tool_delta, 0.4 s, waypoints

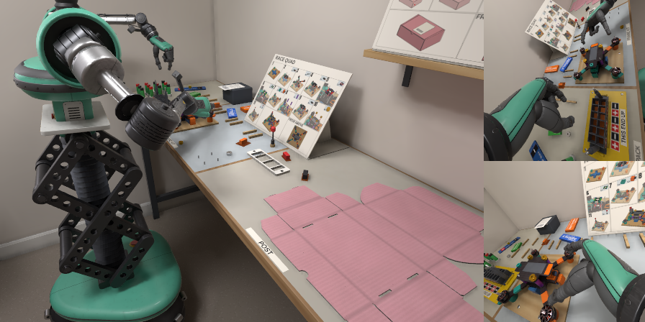R -190 411 1215, -41 54 74, 87 -1 49, 96, tips 15 -12 123, 24 106 124, 6 106 126, -10 40 66, -21 39 60. L -361 309 1522, 1 100 0, -92 1 39, 21, tips 15 -22 125, 16 -72 125, 6 -44 75, -10 -40 66, -21 -39 60. Base. Camera 494, 0 47 88, 100 1 0

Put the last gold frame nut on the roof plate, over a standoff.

R501498490511487492481t500514501i500482501m500486500r500500500l500500500 L500500500500500500499t500500500i500501500m499500501r500500500l500500500 B500500500
